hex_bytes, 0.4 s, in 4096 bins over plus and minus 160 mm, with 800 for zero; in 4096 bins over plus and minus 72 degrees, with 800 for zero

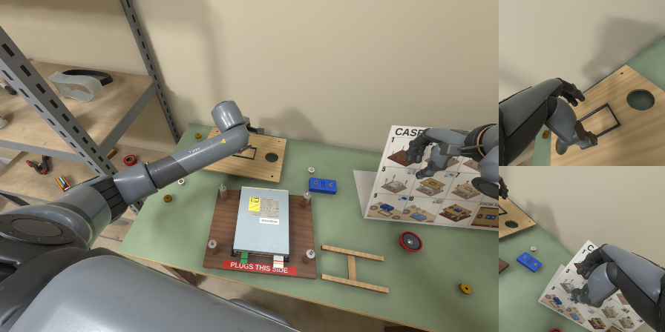R 390 411 310, 0 100 -2, 13 2 99, 30, tips 17 24 123, 26 70 124, 6 70 125, -13 40 67. L -25 587 554, -1 100 -1, -16 -1 -99, 70, tips 17 -3 124, 27 -89 125, 6 -90 124, -13 -40 66. Base. Camera 1494, 0 80 60, 100 0 0

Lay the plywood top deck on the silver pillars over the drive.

800800800800800800AFC8008008008008008008008008008008008007F680B83380080080044E800800800800800800800800800800800800800800800
